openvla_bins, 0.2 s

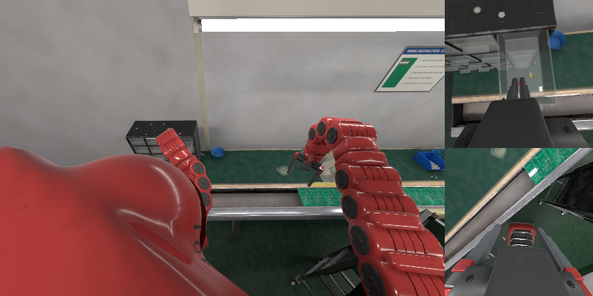R 322 122 670, 0 70 71, 71 50 -49, 80. L -232 30 906, -1 30 95, 100 -1 1, 4. Camera 918, 0 -70 -72

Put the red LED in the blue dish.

128 128 128 128 128 128 255 128 112 112 136 127 129 0
